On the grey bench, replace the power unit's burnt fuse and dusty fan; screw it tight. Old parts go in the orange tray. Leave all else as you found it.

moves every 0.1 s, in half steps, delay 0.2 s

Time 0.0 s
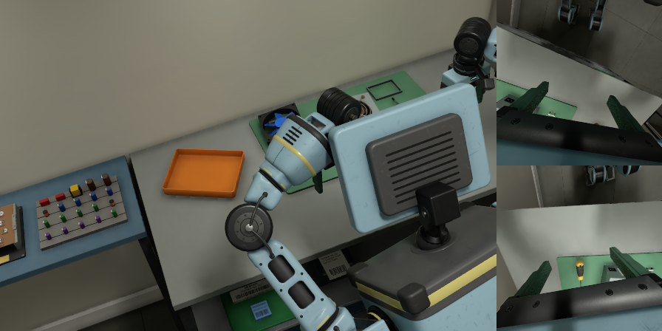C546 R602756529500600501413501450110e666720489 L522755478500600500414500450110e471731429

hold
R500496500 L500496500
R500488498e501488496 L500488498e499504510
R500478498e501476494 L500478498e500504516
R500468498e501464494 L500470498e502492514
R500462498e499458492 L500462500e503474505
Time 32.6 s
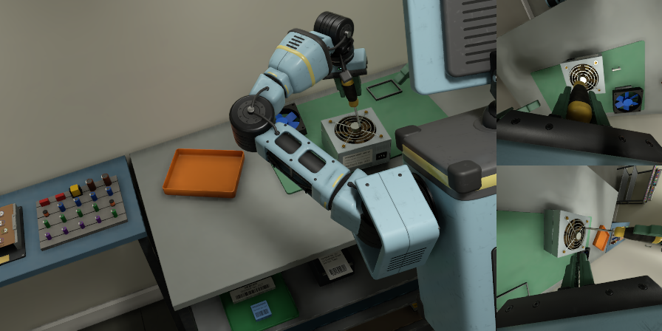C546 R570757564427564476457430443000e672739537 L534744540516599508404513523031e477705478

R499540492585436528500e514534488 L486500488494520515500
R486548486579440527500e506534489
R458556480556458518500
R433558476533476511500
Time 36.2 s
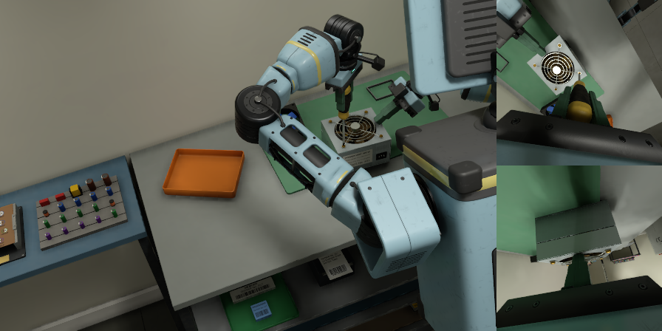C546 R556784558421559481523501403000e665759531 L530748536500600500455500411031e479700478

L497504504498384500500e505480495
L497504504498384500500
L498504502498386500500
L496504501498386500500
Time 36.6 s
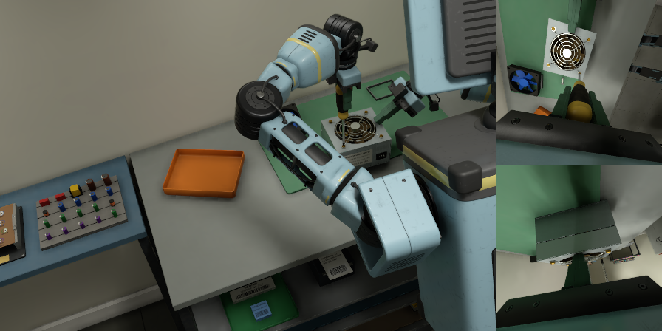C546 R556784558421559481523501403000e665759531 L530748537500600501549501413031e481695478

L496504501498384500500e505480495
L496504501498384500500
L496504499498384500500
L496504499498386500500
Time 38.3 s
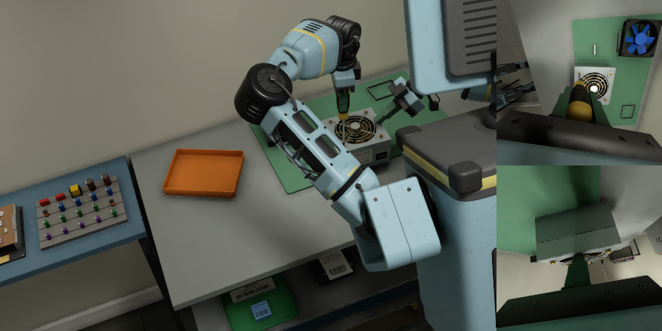C546 R556784558422559481523501403000e665759531 L529748535499600501494499600031e484683474

L497496504500594500500e493514503
L497500506500614500500
L499500506500616500500
L501500506500616500500
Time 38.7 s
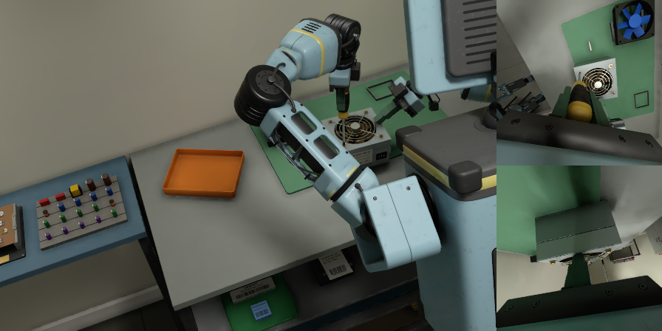C546 R556784558421559481523501403000e665759531 L528747536500600500531500595031e484684474

L501500506500616500500e495520507
L501500504500618500500
L503500505500618498500e495518505
L504500503500618498500
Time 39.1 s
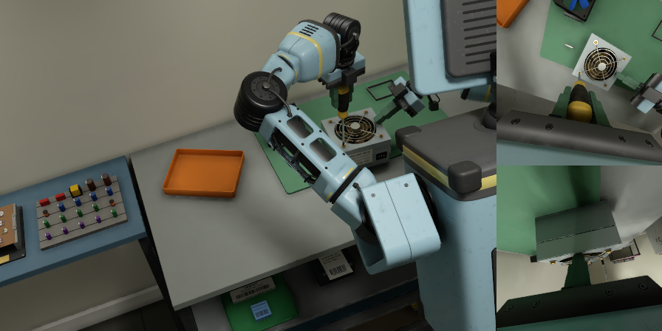C546 R556784558422559481523501403000e665759531 L529747537499600500596501527031e482691476

L504500503502618500500
L504500501502618500500e497516506
L504500501500616500500
L502502500500618500500e499514506
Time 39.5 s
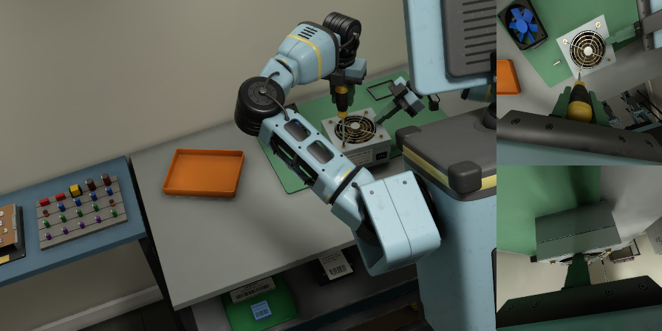C546 R556784558422559481523501403000e665759531 L529747537500600500587500451031e481694477

L502502498500618500500
L502500498500618500500
L502500498500616500500e498510502
L500500498500616500500
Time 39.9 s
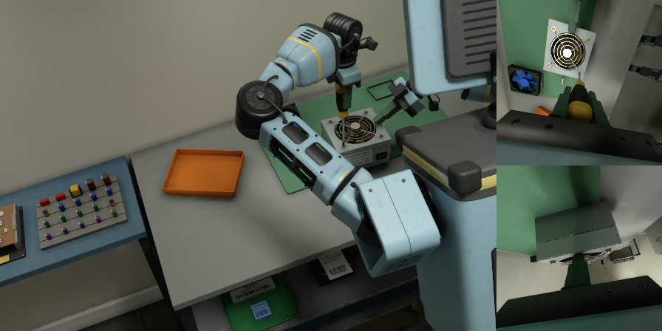C546 R556784558421559481523501403000e665760531 L530747537500600500518500402031e480697478

L499500496500618502500
L499500496500620500500
L498500498500618500500e496510499
L496502499500618500500
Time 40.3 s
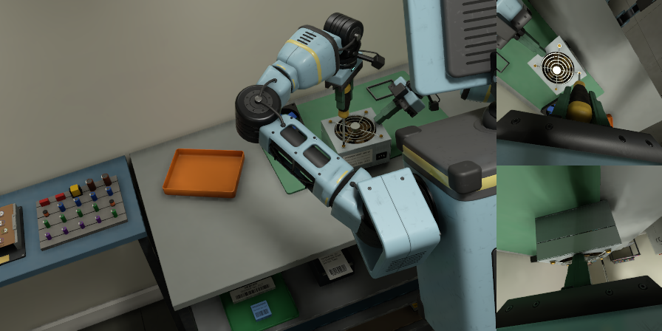C546 R556784558422559481523501403000e665759531 L530747536500600500427500431031e479701479

L496502499502610500500
L498506500500568500500
L500508502500516500500
L502508502500454500500
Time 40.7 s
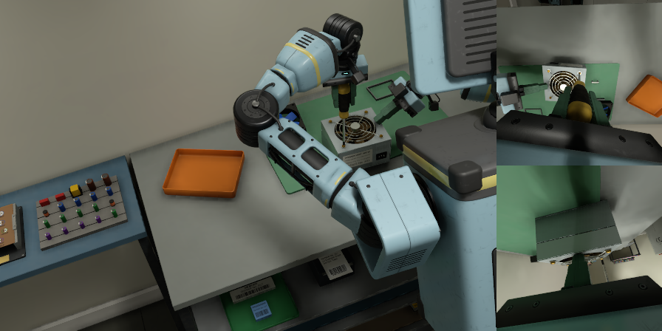C546 R556784558422559481523501403000e665759531 L530748535500600500400500506031e478704479

L504504503498406500500e501486496
L503504505498388500500
L501504504498384500500
L499504506498382498500
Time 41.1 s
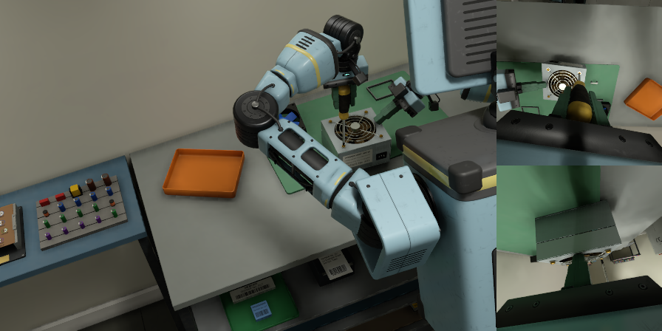C546 R556784558421559481523501403000e665760531 L530748535500600500407500464031e479702479

L499504506500380498500e503482496
L499504506500382500500
L499504506498382500500
L497504506498382500500
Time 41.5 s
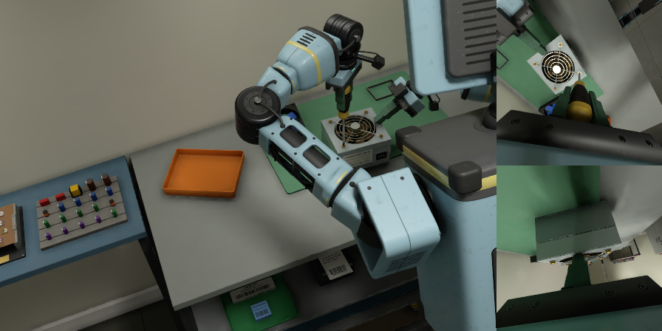C546 R556784558422559481523501403000e665759531 L530748536500600500458500409031e480700479

L497504504500382500500e503482494
L495504503500382500500
L495504503498382500500
L495504503498382500500
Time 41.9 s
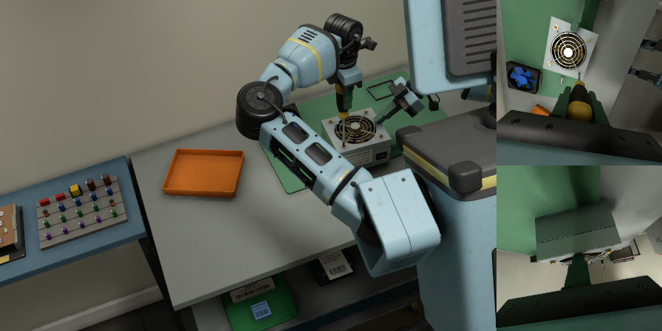C546 R556784558422559481523501403000e665759530 L530748537500600501553501415031e481695478

L496504501498384500500e503484494
L496504499498382500500
L496504497498382500500e505478493
L496504497498382500500
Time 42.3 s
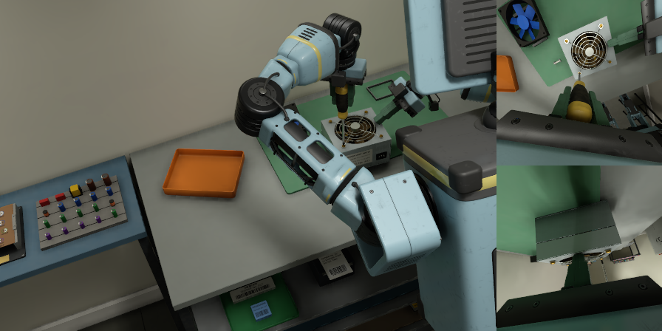C546 R556784558421559481523501403000e665759531 L529748537500600500599500488031e481692477

L496504497498382500500
L498504498498384500500
L499504496498382500500e507474491
L501504496498384500500
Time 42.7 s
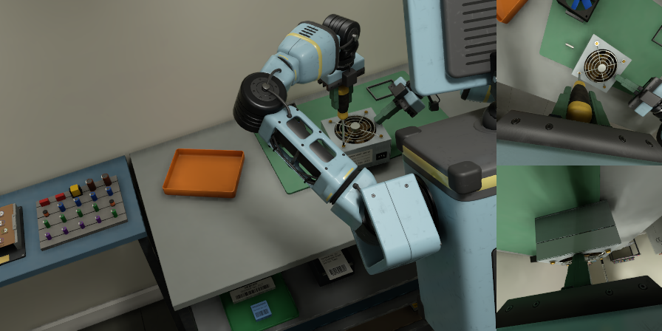C546 R556784558421559481523501403000e665760531 L528748536500600501579500561031e482689475

L501504496498390500500
L500504500498432500500
L500504500498474500500
hold
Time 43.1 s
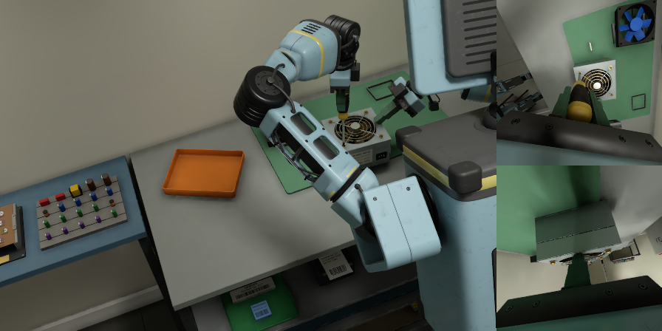C546 R556784558422559481523501403000e665759531 L528748535500600501506499600031e484684474

hold
L500500502
L500494502498510500500
L500494502498550500500
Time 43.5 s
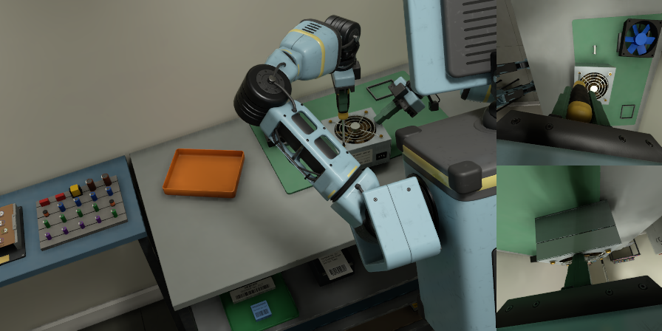C546 R556784558421559481523501403000e665759531 L528748535500600501494499600031e484683474

L497496504500594500500
L497500506502614500500e491520505
L499500506500618500500
L501500506500618500500
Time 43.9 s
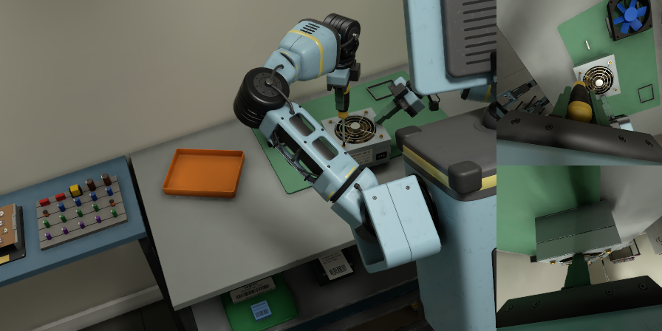C546 R556784558422559481523501403000e665759531 L528747536500600500550500587031e482687475

L501500506500616500500e495520507
L501500504500618500500
L503500505502618500500
L504502503500616500500e497516506
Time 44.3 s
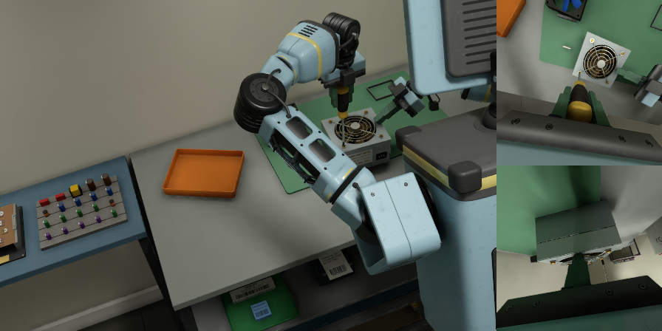C546 R556784558422559481523501403000e665759531 L529747537500600500599500515031e482691476

L504500503500616500500
L506500503500618500500
L504500501500618500500e497514504
L502500498500618500500
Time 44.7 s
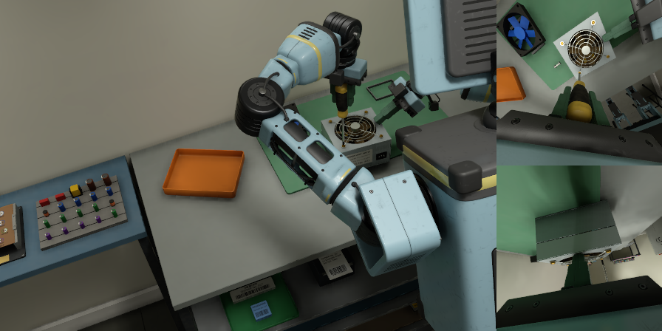C546 R556784558422559481523501403000e665759531 L530747537500600500582500442031e481694477

L502500498500618500500
L502500498500616500500e496512501
L502500498500618500500
L500500498500618500500
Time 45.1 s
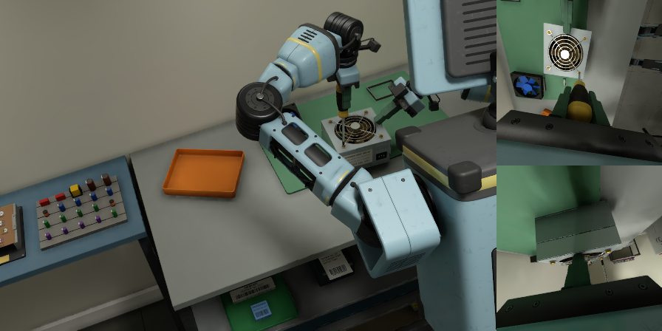C546 R556784558422559481523501403000e665759531 L530747536500600500496500400031e480698478

L499502496500616500500
L498500498500618500500e498510502
L496500497500618500500
L496500497500618500500
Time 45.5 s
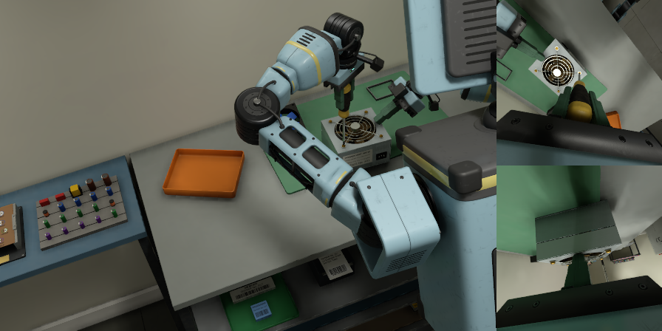C546 R556784558422559481523501403000e665759531 L530747535500600500427500431031e479701479

L496502499500610500500e494510497
L498506502500568502500
L500508502500516502500
L502508502500454500500
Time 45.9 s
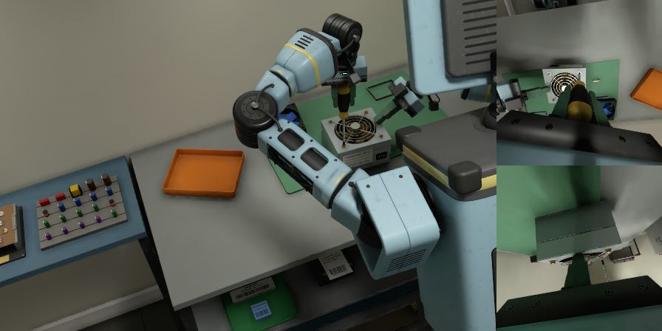C546 R556784558422559481523501403000e665759531 L530747535500600500400500506031e479704479

L502506502500406500500
L501504504500386500500
L501504504498382500500e506484501
L501504506498382500500
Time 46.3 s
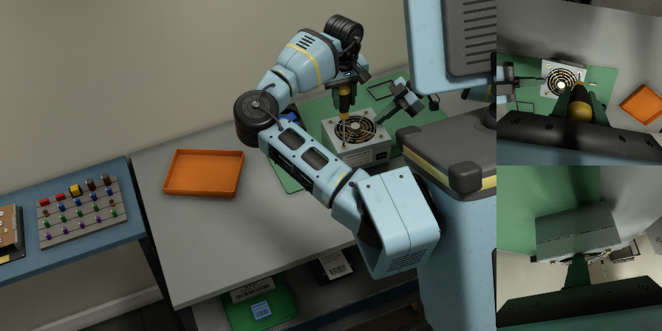C546 R556784558422559481523501403000e665759531 L530748535500600500411500455031e479703479

L499504506500382500500
L499504506500380500500e501486496
L497504506500382500500
L497504506500382500500
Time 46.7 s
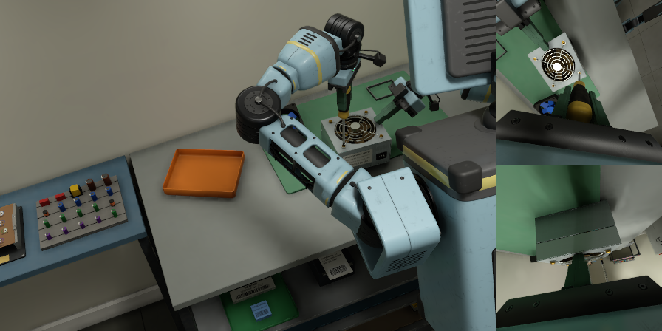C546 R556784558421559481523501403000e665759531 L530748536500600500479500402031e480699479

L497504506498382500500e505484497
L495504503498382500500
L495504503500382500500
L496504501500382500500
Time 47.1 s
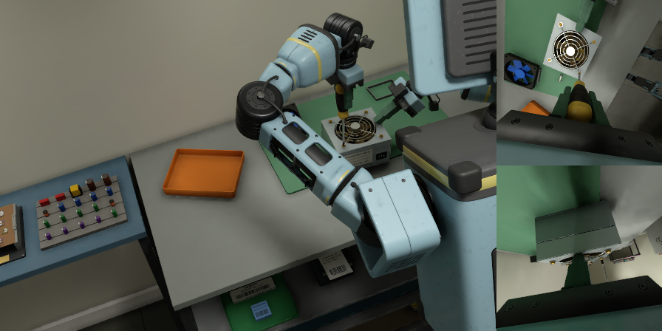C546 R556784558421559481523501403000e665760531 L530748537500600500553500415031e481697478

L496504501498382500500e505480495
L496504501498382500500
L496504499498384500500
L496504497498382500500
